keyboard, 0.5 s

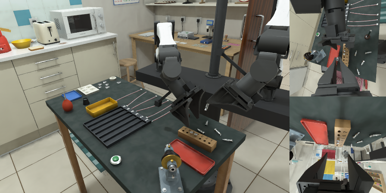R 147 419 581, 54 66 -51, 69 -1 72, 62. L 197 323 552, -60 80 10, 50 27 82, 11. Camera 1311, -3 47 88, 100 5 0

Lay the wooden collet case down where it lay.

R> d9 f28 s7 L> d2 r2 s1 x2
